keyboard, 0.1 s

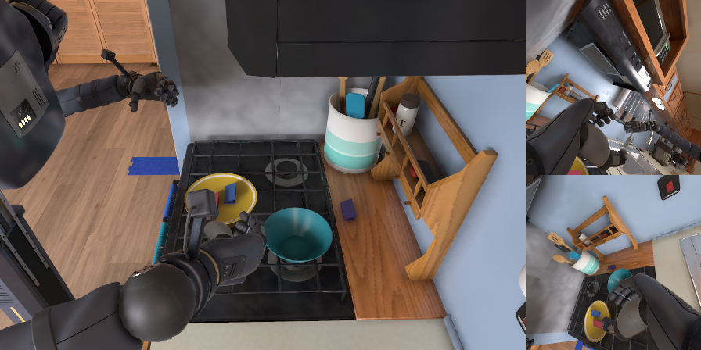R -52 432 388, -25 33 91, 91 40 10, 32, tips 15 23 125, 21 70 125, 4 70 125, -12 71 122, -28 73 109. L -264 438 751, 7 1 -100, -88 47 -6, 56, tips 15 -11 124, 21 -82 125, 4 -83 125, -12 -83 122, -27 -85 109. Camera 711, 0 66 75, 100 0 0

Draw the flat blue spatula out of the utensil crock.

L> d16 f5 s6 i1 q1 j4
